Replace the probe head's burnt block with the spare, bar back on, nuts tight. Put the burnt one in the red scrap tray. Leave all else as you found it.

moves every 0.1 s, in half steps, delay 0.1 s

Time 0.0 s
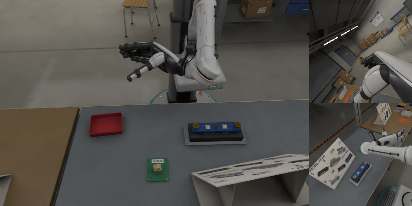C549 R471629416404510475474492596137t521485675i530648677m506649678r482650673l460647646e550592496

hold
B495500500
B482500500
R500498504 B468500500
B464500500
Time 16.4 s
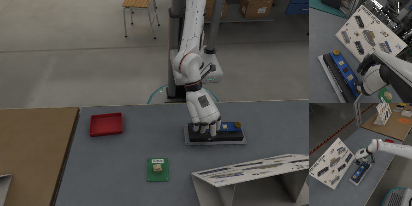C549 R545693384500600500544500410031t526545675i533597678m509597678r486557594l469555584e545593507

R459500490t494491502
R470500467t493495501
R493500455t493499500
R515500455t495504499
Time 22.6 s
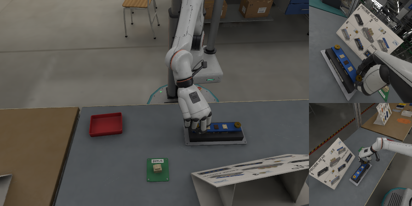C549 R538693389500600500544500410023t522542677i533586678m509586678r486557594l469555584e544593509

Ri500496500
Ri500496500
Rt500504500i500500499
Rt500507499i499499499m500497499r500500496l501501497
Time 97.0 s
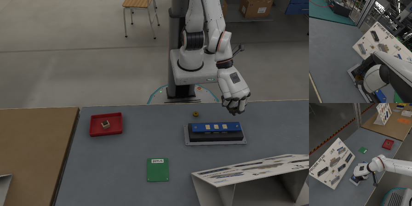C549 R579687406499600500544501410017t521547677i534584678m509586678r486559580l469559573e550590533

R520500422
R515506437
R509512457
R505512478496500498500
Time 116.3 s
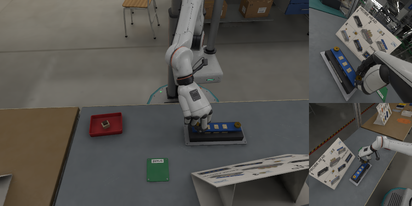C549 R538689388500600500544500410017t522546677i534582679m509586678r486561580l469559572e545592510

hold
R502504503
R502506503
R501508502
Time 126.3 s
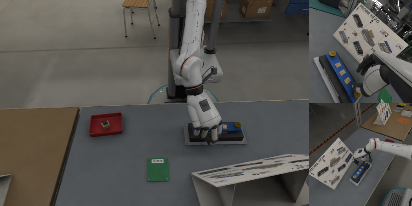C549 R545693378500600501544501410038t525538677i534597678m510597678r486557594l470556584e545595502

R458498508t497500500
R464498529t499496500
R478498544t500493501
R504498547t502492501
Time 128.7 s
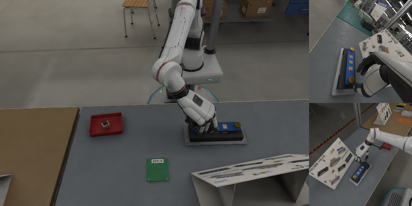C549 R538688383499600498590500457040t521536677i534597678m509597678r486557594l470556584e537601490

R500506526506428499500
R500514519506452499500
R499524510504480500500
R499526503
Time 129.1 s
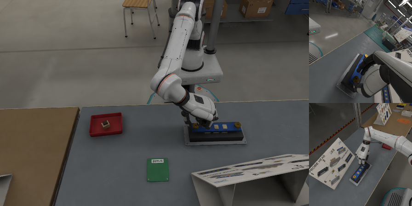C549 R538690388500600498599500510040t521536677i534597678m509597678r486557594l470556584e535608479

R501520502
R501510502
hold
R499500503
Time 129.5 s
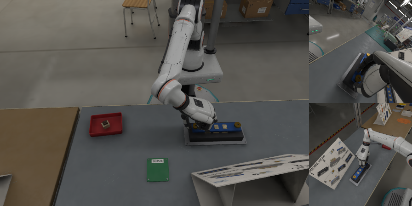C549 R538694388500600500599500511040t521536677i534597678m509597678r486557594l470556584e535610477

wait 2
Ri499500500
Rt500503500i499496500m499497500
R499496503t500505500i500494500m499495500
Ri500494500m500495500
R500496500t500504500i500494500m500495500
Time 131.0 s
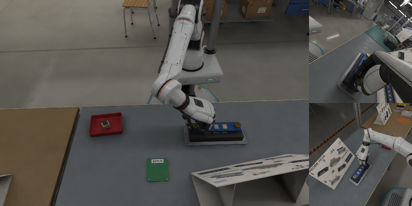C549 R538694388500600500599500511019t522544677i534583678m509584678r486557594l470556584e535610477

Rt501520494i498490496m499492496r500500496
Rt501520494i498489496m499491496r500500496l501501496
Rt502522493i498488496m500490496r500500496
Rt502525491i497486495m500489495r500501496l500501497
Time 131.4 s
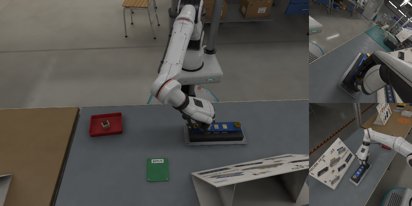C549 R538694388500600500599500510017t522546676i534583678m508584677r486557588l470556579e535610477

Rt502527491r499501496l500501497
R502496503t502526491r499501496l500501497
Rr499501496l500501497
hold
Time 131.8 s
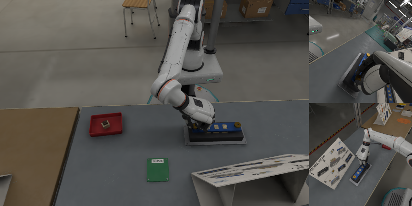C549 R538694388500600500599500510016t522546676i534583678m509584677r486558583l470558575e535610477

Rr500502498l500501498
hold
hold
R502496503500516500500r499502499
R502496503500542500500
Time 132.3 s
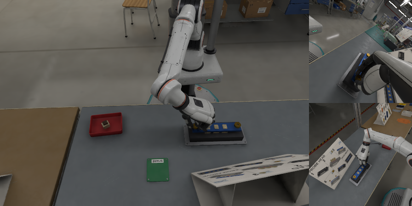C549 R538694388500600500600500509016t522546676i534583678m509584677r486560580l469559573e535610477

R502496503500558500500
R504496502499564498500
R503496501497566499500
R503496501498564501500t508526491
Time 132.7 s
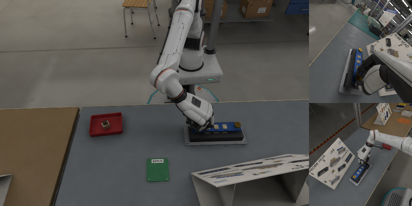C549 R538694389500600501594500466015t518546676i534581678m509584677r485561580l469559572e536603487

R503496501498564501500
R504496502496564500500
R504496502497564502500
R504496502498564501500
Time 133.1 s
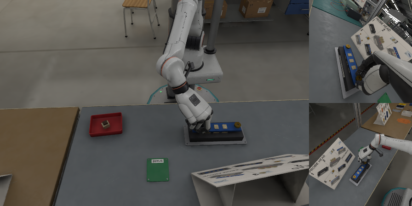C549 R538694389500600501567501426015t518546676i534581678m509584677r485561580l469559572e540596500

R503496501498560501500t509526491
R502496503497556502500
R502496503498552504500
R501498502499546503500t510526492m499488495
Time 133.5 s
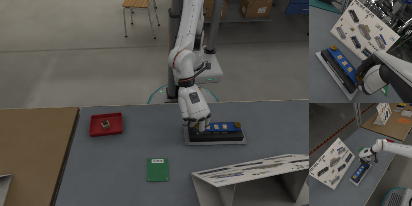C549 R538694389501600501529500404015t518547676i534581678m509585677r485561580l469559572e545592511

R501498502499542503500
R501498502499540503500
R501498502501538502500
R501498502500538500500t510525491
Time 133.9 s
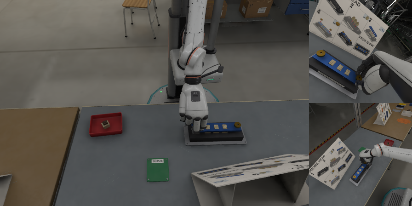C549 R538693389500600500498501400014t519548676i534582678m508585677r485561580l469559572e548591516

R499498503499538503500
R499498503499538503500
R501498502501542502500
R498498501501544502500
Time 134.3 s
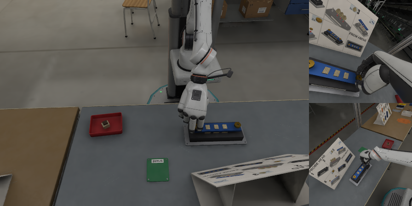C549 R538693389501600500470500405014t520548676i534582678m508585677r485561580l469559572e549591518

R498498501501550502500
R498498501501556502500
R498498501500562504500t509524492i497485495
R498498501502564503500
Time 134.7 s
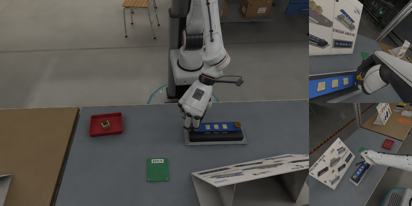C549 R538693389501600500435500424014t521548676i534582678m508584677r485561580l469559572e551591514

R498498501501564502500
R498498501503564501500
R498498501503564501500
R498498504503564501500
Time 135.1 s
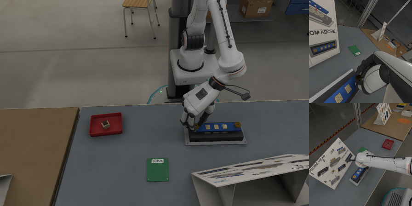C549 R538693388500600499407500463014t520548676i535581678m508584677r485561580l469559572e554594504

R498498504503564501500
R498498504503564501500
R498498504503550501500t510525491m500488494
hold
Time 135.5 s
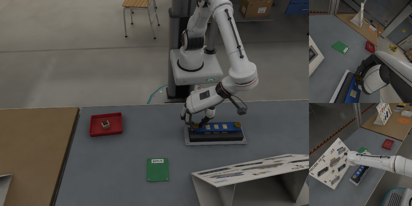C549 R538693388500600499400500509014t520548676i535581678m508584678r485561580l469559572e557600491

R499498506502506499500
R499498503500500500500
Rt512525491m500487494
hold
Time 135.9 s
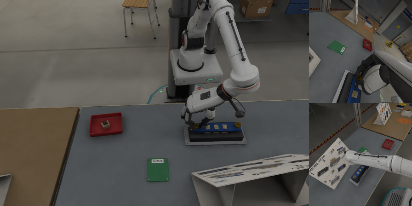C549 R538693388499600499401499514014t519548676i535581678m508585677r485561580l469559572e557601487

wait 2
Rt508517495i497491496m499491496
R499496503t502504499i499498499m500498499
Rt500499500i500501500m500501500
Rt500499500i500501500m500501500
R499496503t501498500i500502500m500501500
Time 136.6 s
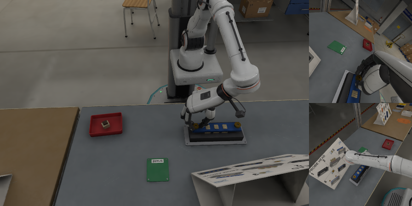C549 R538693388499600499401499514018t519546676i535583678m509587678r485561580l469559572e557601487

R499496503t501498500i500502500m500502500
R498490501t501493500i500509500m500507500r500499502l500499502
R498484501t501491500i500515499m500510500r500500505l501496504
R499474503t501494500i498512499m500507500r500498505l500499506
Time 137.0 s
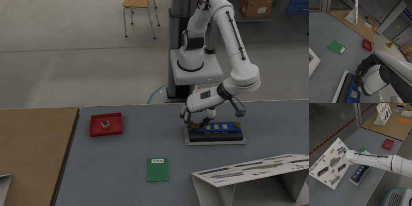C549 R538692388499600499401499514029t520541676i535590678m509592678r485560581l469558574e557601488

R499470503i498504500r501496506l501499504
R498480501r501497506
R498494501r500498505l501500502
Rl500500502
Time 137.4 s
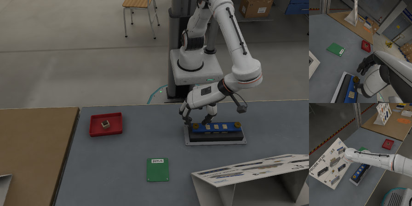C549 R538687388499600499401499515039t520536676i534597678m509597678r486556589l469556579e557601489

Rr500500503l500500502
Rl500500502
Rr500501502l501500502
Rl501500502
Rl501500502
Rl500499502
hold
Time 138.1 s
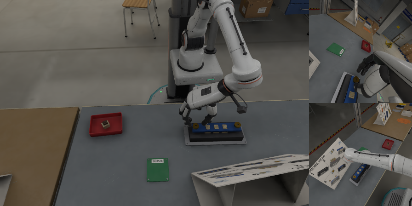C549 R538687388499600499401499514039t520536676i534597678m509597678r486557594l470556584e557601488

hold
R514494503500480500500
R530488503500456500500l501500500
R545488505500432500500
R554494504499416498500
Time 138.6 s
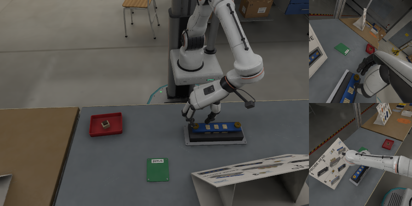C549 R543686388499600500400499492039t521537676i534597678m509597678r486557594l470556584e557598493

R556496503499406498500
R554496504499402498500
R550496504498406497500
R543496504496414498500
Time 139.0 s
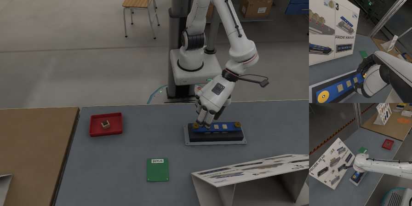C549 R555686388499600501431500428039t521537676i534597678m509597678r486557594l470556584e555592510

R535496504498426497500
R530496503498440497500
R524496501497448495500
R523496502498450497500
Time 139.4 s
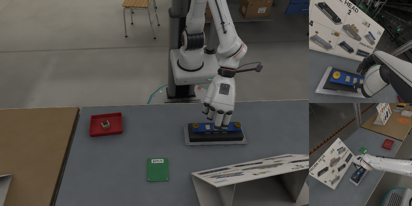C549 R563686389499600501477500403039t521537676i533597678m509597678r486557594l470556584e552591519

R523496502498452497500
R523498502500454496500
R522498501500456496500
R523498502500456496500
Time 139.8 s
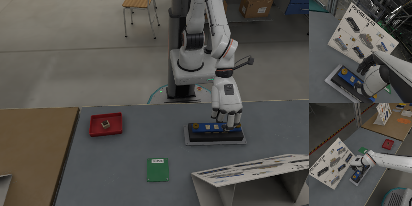C549 R567686389499600500509500400039t521537676i533597678m509597678r486557594l470556584e551590519

R524498501500454496500
R528498499498450497500
R532500502500446496500
R534498502501446497500
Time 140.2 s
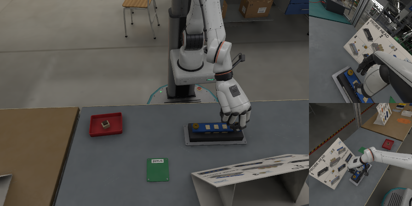C549 R574686389499600500548500412039t521537676i533597678m509597678r486557594l470556584e551591515

R534504502501444497500
R536514501500440496500
R529524501501454494500
R514528500502478496500
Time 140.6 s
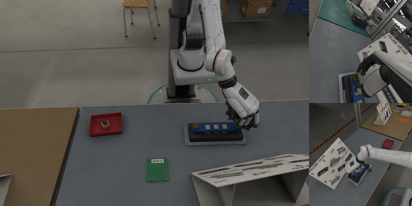C549 R582688389499600499580500440039t521537676i534597678m509597678r486557594l470556584e551593505

R504526502
R499520503
R499512503
R498504501
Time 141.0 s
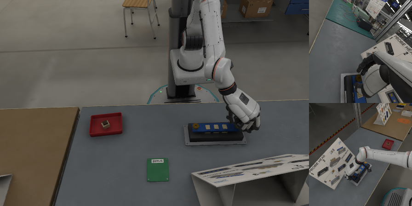C549 R583694389500600500583500444039t521537676i533597678m509597678r486557594l470556584e551595500

hold
hold
R499498503
R499500503
R499502503
R499498503t501499501
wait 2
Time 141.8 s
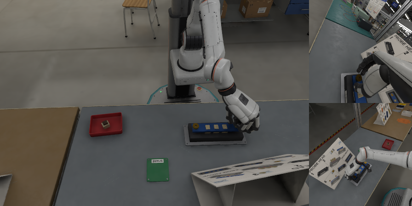C549 R583694389500600500583500444040t521536677i533597678m509597678r486557594l470556584e551595500

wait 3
R498498501t501502500i500499500m500499500
R498496501t501506500i500495500m500495500
Rt500506500
Rt500505500i500495500m500495500
Rt500505500i500495500m500495500
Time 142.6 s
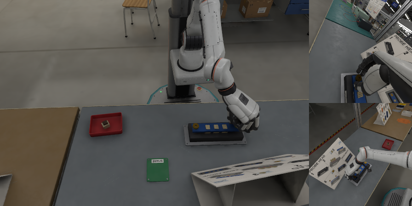C549 R583694389501600500583500444030t522542677i534592678m509592678r486557594l470556584e551595500

Rt500505500i500495500m500495500
Rt500505500i500495500m500495500
Rt500500499i500495500m500495500
R501498502i500495500m500499500
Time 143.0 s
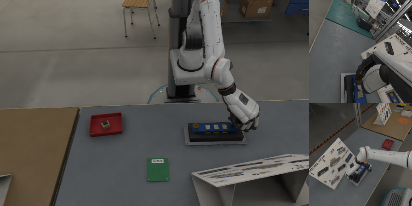C549 R583694389501600500583500444021t522545677i534587678m509587678r486557594l470556584e551595500

Rt500508498i500498499m500497498
Rt501520496i499495498m500493497r500501497l500500497
Rt502529491i498491496m500489495r500500496l501500496
Rt503530490i498488496m499488495r500500496l501501496
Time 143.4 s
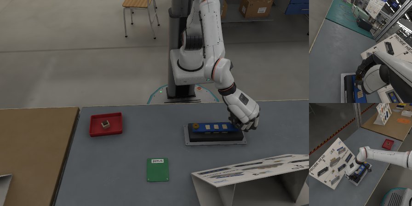C549 R583694389500600500583500444018t522546677i534585678m509585678r486557592l470556583e551595500

Rm499486494r500500496l501501496
R501498502500504500500r500500496
R501498502500524500500r500501496l500501497
R501498502500546500500r500501496l500501497
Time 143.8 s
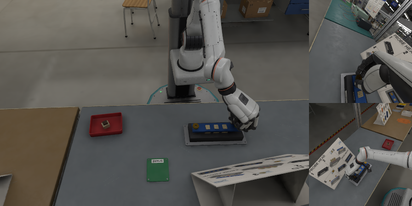C549 R583694389500600501581500441016t522547677i534584678m509585678r486557587l470557578e551595501

R501498502498554501500
R501498502498554501500r499501496l500501497
R501498502498550501500
R500498500499544503500t509528491r499501497l500501498
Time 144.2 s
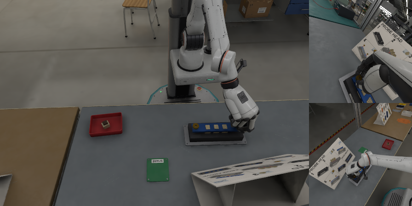C549 R583694389501600501552500414014t516548676i534582677m509586678r486558582l469558574e552592509

R500498500499540503500t512528491r500502498
R497498499498540501500
R497498499498538501500t515527491m499484493r500502499
R497498499499538503500
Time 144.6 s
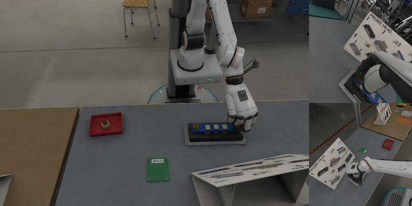C549 R583694389502600500524500403013t513549676i534580677m509587678r486560580l469559573e553591514

R496498498499534503500t518527490
R498498501500494500500
Rt521528490m499482492
hold
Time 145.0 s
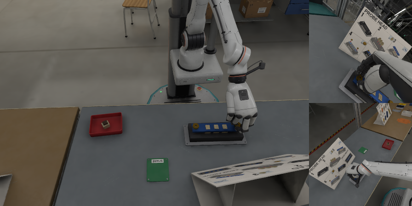C549 R584694390501600500516500401013t513549676i534580677m509587678r486561580l469559573e554591515

hold
Rt520528490i497492497
Rt516521494i497494498m499486495
Rt505507498i499498499m500495498
Rt500499500i500501500m500501500
Rm500501500
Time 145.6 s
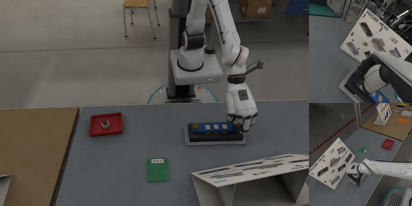C549 R584694389501600500518500402015t513548676i534581677m509588679r486561580l469559573e553591515

R497496499t501499500i500502500m500502500
Rt502498500i500503500m500502500
R497496502t503494500i500507500m500505500r500499502l500499502
R498492504t506488500i500514500m500509499r500496504l500498505
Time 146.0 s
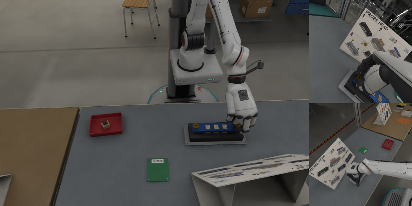C549 R584693389501600500517500401020t513546676i535584677m509590679r486561580l469559573e553591515

R499484503t506491501i499513501m500506500r500498508
R500474500i499507501m500502500r500499505l501498507
R498468501t502500500i499501501r500500503l501499506
R498476501t501501500r500500503l501499505
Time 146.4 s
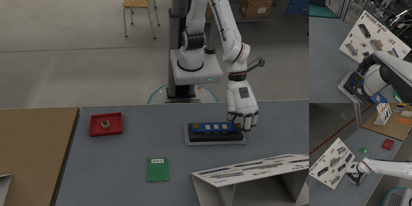C549 R584689389501600500517500401042t520535677i534598678m509597678r486558587l469556580e553591516

hold
Rr500500503l501500502
Rr500500503
R499496503499500498500t501498500i500502500m500502500r500500503
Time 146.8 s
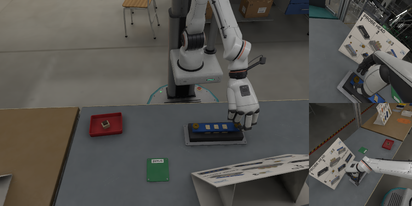C549 R583687389501600500517500401040t521536677i534597678m509597678r486558591l470555584e553591517

R498482508492498498500t501492500i500508500m500508500
R495468515485498498500t500487500i500513500m500513500r500500502
R494454520476498496500t500487500i500513500m500513500
R493450523471498495500
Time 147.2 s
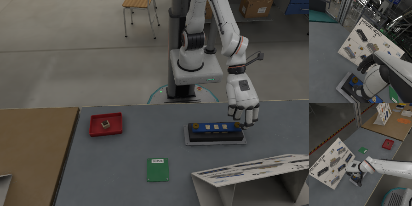C549 R583683391503600492518492402061t521526677i534608678m509608678r486558594l470556585e552590522

R493448526468498494500
R494450525468498494500
R496452524468498494500
R497456521471498495500
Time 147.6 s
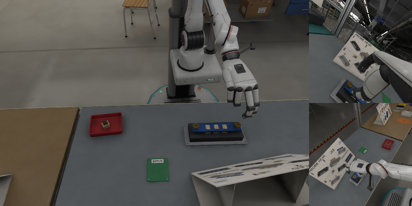C549 R582671395507594468518467407072t521520677i534613678m509613678r486558594l470556585e549590540

R496462517479498497500
R496470512487500499500
R497484507493500497500
hold
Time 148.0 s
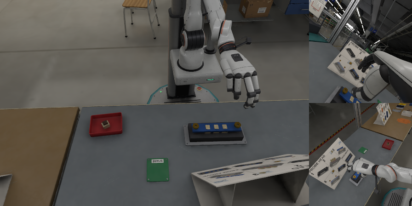C549 R582664397509589454518453413072t521520677i534613678m509613678r486558594l470556585e546592551

hold
hold
hold
hold
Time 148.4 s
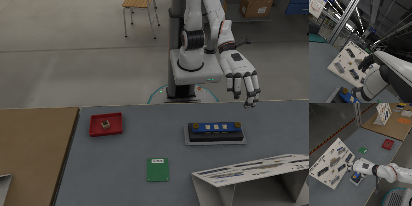C549 R582663397510588454517453414072t521520677i534613678m509613678r486558594l470556585e546592551

R498498501500500500500
hold
hold
R500500500
